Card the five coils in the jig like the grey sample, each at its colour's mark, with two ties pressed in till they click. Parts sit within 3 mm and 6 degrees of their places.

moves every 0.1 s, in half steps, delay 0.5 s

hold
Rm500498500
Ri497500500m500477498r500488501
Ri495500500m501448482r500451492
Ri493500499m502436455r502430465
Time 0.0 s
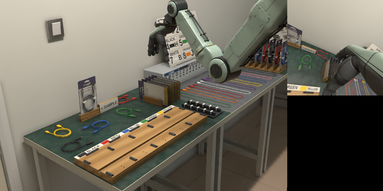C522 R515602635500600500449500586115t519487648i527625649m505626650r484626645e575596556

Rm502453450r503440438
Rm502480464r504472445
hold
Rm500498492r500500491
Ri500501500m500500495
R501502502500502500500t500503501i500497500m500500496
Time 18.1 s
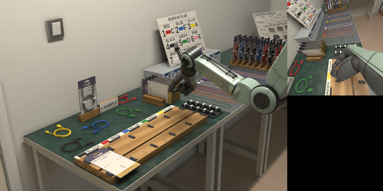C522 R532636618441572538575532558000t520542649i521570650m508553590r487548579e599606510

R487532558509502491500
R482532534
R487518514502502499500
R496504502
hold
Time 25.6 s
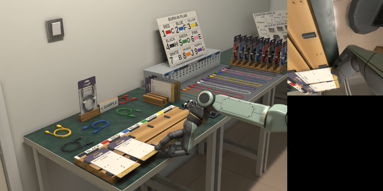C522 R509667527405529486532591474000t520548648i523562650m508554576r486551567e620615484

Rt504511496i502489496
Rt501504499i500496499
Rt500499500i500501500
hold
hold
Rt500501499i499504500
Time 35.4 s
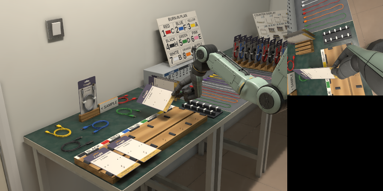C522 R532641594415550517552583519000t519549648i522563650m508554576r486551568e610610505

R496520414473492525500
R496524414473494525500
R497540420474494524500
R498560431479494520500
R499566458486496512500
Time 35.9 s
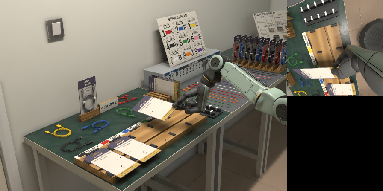C522 R530645570405530503530595499000t519549648i522563650m508554576r486551568e619614492

R499558485493498504500
R501536497
hold
hold
hold
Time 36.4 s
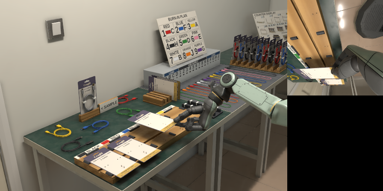C522 R529654550401512494513597481000t519549648i522563650m508554576r486551568e626616481

R498516501496502497500
R496530502495502494500
R498524501495500491500
R500512500495500487500t503513496
R499506498495500482500
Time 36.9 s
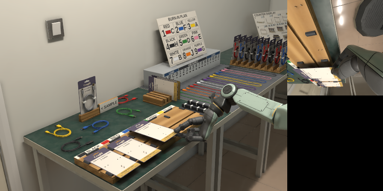C522 R529660550401511494512597479000t519549648i522563650m508554576r486551568e625616481

R498504501493500479500
R498502501493500479500
R498502501495500482500
R498502501496500488500
hold
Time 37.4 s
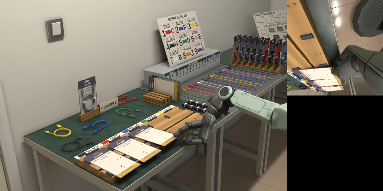C522 R529666550402519494520595475000t520549648i522563650m508554576r486551568e623615485

hold
hold
Rt502510497i502489496
Rt501503499i501496499
Rt500499500i500501500
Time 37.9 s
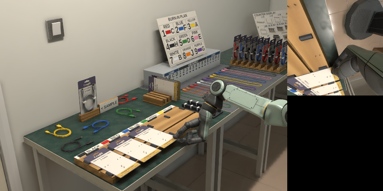C522 R529667550406533493534589470000t519549648i522563650m508554576r486551568e620615488

hold
Rt500499500
Ri500501500
Rt500497500i499503500
Rt500496500i499504500
Rt501497500
Rm500500502r500499503
Rm500501505r500498506
R503496496t500499500m500499506r500499506
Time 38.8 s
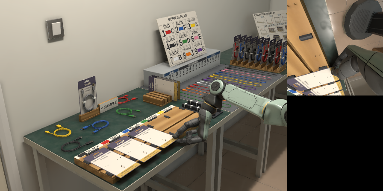C522 R529667550406533493534589470000t519547648i522566650m508554576r486551568e620615488

R507494492m500498509r500499507
R520494483m500499505r500499506
R530488475501500502500
R523460479505498506500m500500503
R512428492510500511500m500500503r500500501
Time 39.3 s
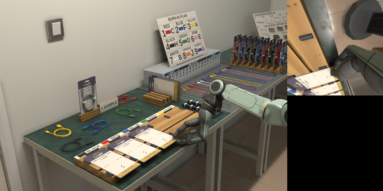C522 R529667550406533493534589470000t520544648i521569650m508554580r487550573e621615488

R507416519518502509500r500500501
R509420543524502503500m500500502
R508442568529504494500
R510468585530506484500
R511484591530508480500
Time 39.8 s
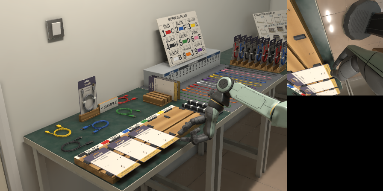C522 R535655546405529495530592476000t519543648i521569650m508553588r487549579e626616480

R511488591530508480500
R511488591530508480500
R511488591531508477500
R511490591531506477500
R510490589530502475500
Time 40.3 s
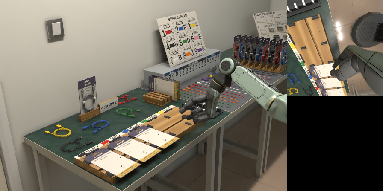C522 R538644567409540508540592500000t519543648i521569650m508553589r487549580e622615486

R510490589530502475500
R510490589530502475500
R510490589530502475500
R509490588530502475500
R511490587529500474500
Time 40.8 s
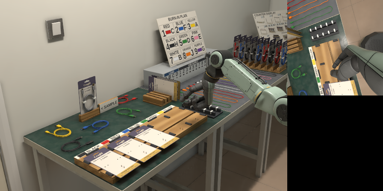C522 R541641591418552523556580521000t519543648i521569650m508553589r487549580e615613497

R511492587528498472500
R511492587527496473500
R510492585527496473500
R510490585527496473500
R507492584527494473500
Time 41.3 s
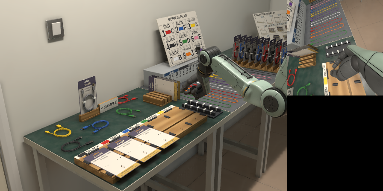C522 R545639618432562540573553542000t519543648i521569650m508553589r487549580e608609508

R499504581524494476500
R491514579520496478500
R482524566515498486500
R472534546508500494500
R477526525
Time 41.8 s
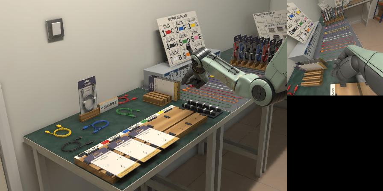C522 R548637640445566550580524555000t519543648i521569650m508553589r487549580e602603519

R490510507
hold
hold
R494510510496500502500
R489520522494500505500
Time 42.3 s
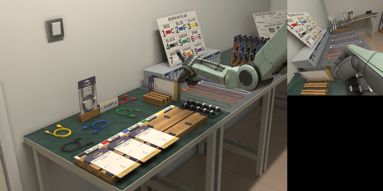C522 R544643656451566557580509559000t519543648i521569650m508553589r487549580e594594531

R487518523496500505500
R489516514496500502500
R489514510
R488512508
R493508504
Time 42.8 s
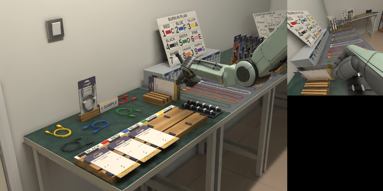C522 R542646659450567555580513558000t519543648i521569650m508553589r487549580e592591534

hold
R500500500
hold
Rt500501500i500498500
Rt500504500i501495500
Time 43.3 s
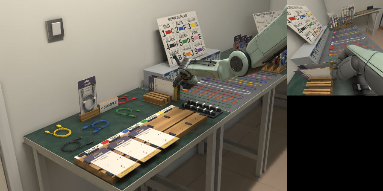C522 R539649661449567554580513558000t519543648i521569650m508553589r487549580e589585540

Ri501495500
Rt500504500i501494500
Rt500504500
Rt500504500
Rt501504498i501494498m500500499
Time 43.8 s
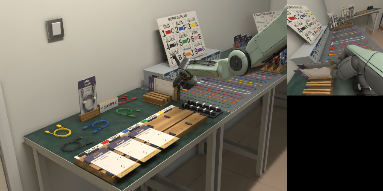C522 R539649661449567554580514558000t519544648i522568651m508553589r487549580e589585540

Rt501509497i502489496m500500496r500500497
Rt502514494i503484493r500500496
Ri502486494m500500496
Rm500500496r500500497
Rm500500496r500500497
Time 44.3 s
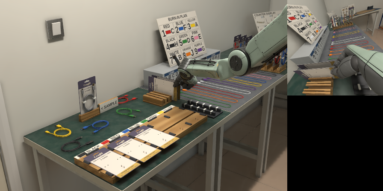C522 R539649661449567554580514558000t519547649i522563651m508553589r487549580e589585540

Rm500500496r500500497
R500494500m500500496r500501497
R500472500r500501497
R500446500m500500497r500501497
R502430495498500501500
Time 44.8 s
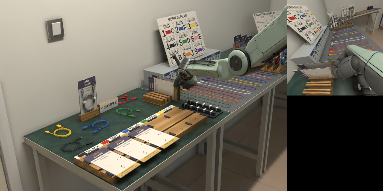C522 R539649661449567554580514558000t519548648i522562650m508553582r487549574e589585540

R503430487496502505500m500501497r500501497
R506458468488506511500
R507488447478508518500
R507506436473508523500
R508510433473508523500
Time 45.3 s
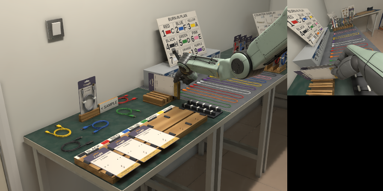C522 R540639661449567554580514558000t519548648i522562650m508553577r487550570e591588537

R510514432473508523500
R510516432472508524500
R510516432472508524500
R511516434472506524500
R512516431470504525500
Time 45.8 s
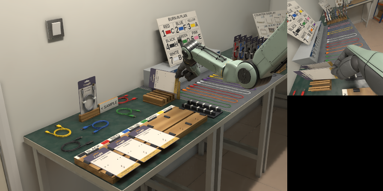C522 R541634646441567545580538547000t519548648i522562650m508554575r487551567e596596530

R512516431471502526500
R512516431473500525500
R511518429473500525500
R511518429473500527500
R511518429473500527500
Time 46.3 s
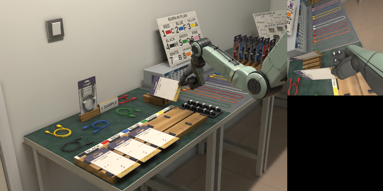C522 R543638626429563533571565528000t519548648i522562650m508554575r487551567e603602522

R513518428473498527500
R513520428474494529500
R511520429477494530500
R512520427477494530500
R512520427477492530500
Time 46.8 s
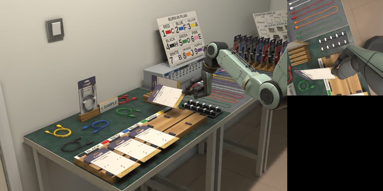C522 R545641606415549520552585509000t519548648i522562650m508554575r487551567e612609512

R510524427477490530500
R508542433480492526500
R508560442482494523500
R507564465487496514500
R503558487
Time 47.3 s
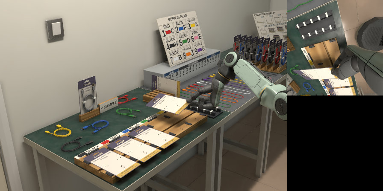C522 R548645585404527506526596491000t519548648i522562650m508554575r487551567e621613499

R499534498
R500512500
hold
hold
R500514500496500497500
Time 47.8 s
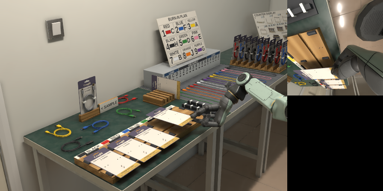C522 R549659572401511499511597478000t519548648i522562650m508554575r487551567e624615492

R499528498493500495500
R499524498493502490500
R500514500494502488500
R500506500494500483500
R498502501493500479500
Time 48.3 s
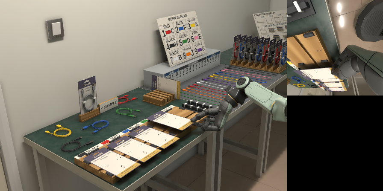C522 R549662572401512499512597477000t519548648i522562650m508554575r487551567e624614493

R498500501493500479500
R498502501494500483500
R498502501495498491500
R500500500498498496500
hold
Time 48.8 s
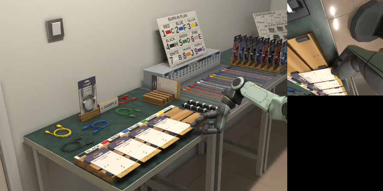C522 R549666572403525498525592471000t519548648i522562650m508554575r487551567e622614496

hold
Rt503510497i502489497r500501500
Rt501503499i501496499
Rt500499500i500500499r500499500
Ri500501500r500499500
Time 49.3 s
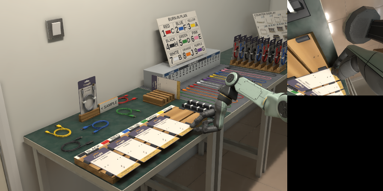C522 R549667572406533497532589468000t519548648i522562650m508554575r487551567e620613498

Rt500501499i499503500
Ri499505500
Rt501500499i499507500
Ri499508499
Ri499507499
Ri499504500m500500502r500499503
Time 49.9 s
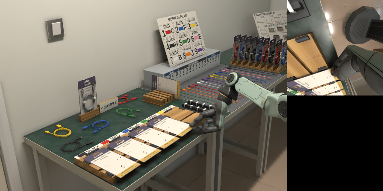C522 R549667572406533497532589468000t518544648i523561650m508554575r487550567e621613498

Rt500500501i500501501r500499506
R502496499t500499501m500499508r500499506
R506494495m500499505r500499507
R519496484m500499509r500499506
R528490476501500502500t500499500i499500500
R523466479503502505500m499500506
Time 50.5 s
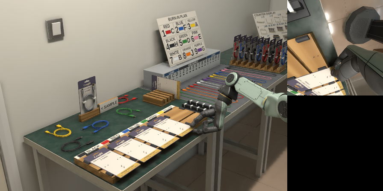C522 R549667572406533497533589468000t519544648i521570650m508554577r487549570e620613498

R512440489509504509500i500501500r500500501
R505420506515504508500m500500502r500500501
R500414522520504503500
R499436546524506494500
R497462564526508484500
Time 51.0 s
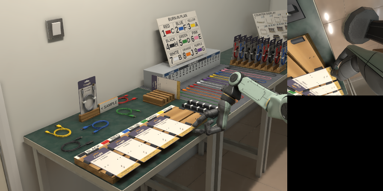C522 R554664568405533497532589469000t519543648i521569650m508552587r487548578e623615492

R497478573525508478500
R497486573524508476500
R496488572524506476500
R496488572526506476500
R498490571527506477500
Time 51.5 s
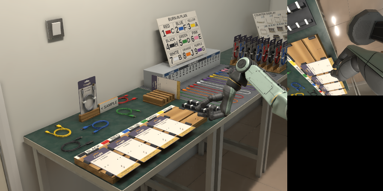C522 R555645577407534510533593486000t519543648i522570650m508552590r487548579e623615492

R497490569527502477500
R497492569527500475500
R497490569527500475500
R496490567527500477500
R498492566527498477500
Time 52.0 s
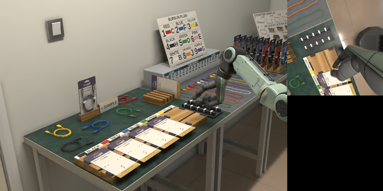C522 R555642596416549523551586503000t519543648i522570650m508552590r487548579e617612502

R498492566527498475500
R496492567527496475500
R497494564527494477500
R499492564527494477500
R499492564527492477500
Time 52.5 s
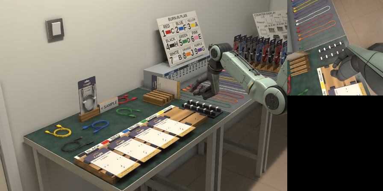C522 R555640616428559536568569524000t519543648i522570650m508552590r487548579e611609511

R498494562525490478500
R498494562526490476500
R496496563526490476500
R486506565523492479500
R478518567520494483500
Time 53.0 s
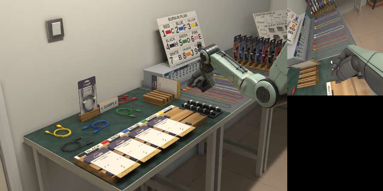C522 R555638635439564547579544543000t519543648i522570650m508552590r487548579e606605518

R472528555514496488500
R470532538506498495500
R481522519
R493508504
hold
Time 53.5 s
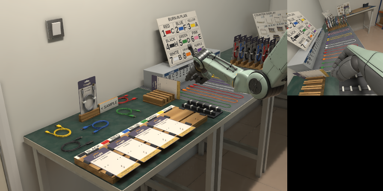C522 R553638654448565556581515557000t519543648i522570650m508552590r487548579e600598528

hold
R495510512497500504500
R489520522494500505500
R489518522
R488516515496500502500
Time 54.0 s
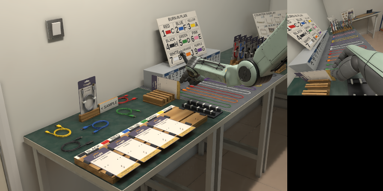C522 R548644661450564558580509559000t519543648i522570650m508552590r487548579e596593533

R488514511
R488512508
hold
R498502501
R500500500
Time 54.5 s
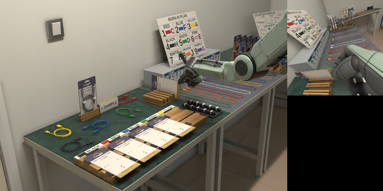C522 R546647665448564556580513558000t519543648i522570650m508552590r487548579e593587540

hold
hold
hold
Rt500502500i500497500
Rt500504500i500495500
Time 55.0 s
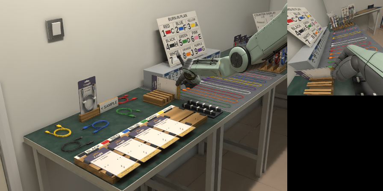C522 R544649666448564556580514558000t519543648i522570650m508552590r487548579e590583543

hold
Rt501504500i501494500
Rt500503500
Rt500503500
Rt500502499i500495498
Rt501508497i501490497m500500497r500500498
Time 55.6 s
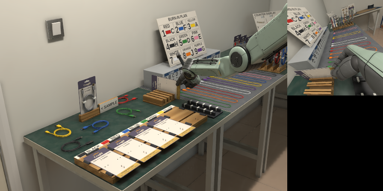C522 R544649666448564556580514558000t519546648i522566650m508552590r487548579e590583543

Rt502514495i503486495m500499496r500500496
Rt502517494i502488495
Rt502518494i502486495m500500496r500500496
R500500500m500500496r500500497
Rt502516495i503484494m500500496r500500497
